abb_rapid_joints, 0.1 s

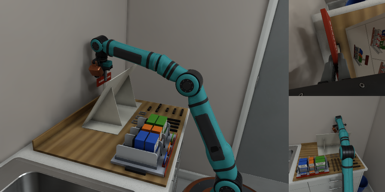R joints 23 24 57 -12 98 -98, 803 -367 164, -6 -19 -98, -96 29 0, 7. Base. Camera 560 901 554, -1 -93 -36, -100 -1 6
MoveAbsJ [23.2,24.1,56.5,-11.7,97.8,-98.3], vmax, fine, tool0;
g_MoveTo 7.2;
Set_base [0.0,0.0,0.0];

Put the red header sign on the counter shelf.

MoveAbsJ [23.1,24.6,53.7,-11.9,100.0,-98.7], vmax, fine, tool0;
g_MoveTo 0.0;
Set_base [0.1,0.1,0.0];
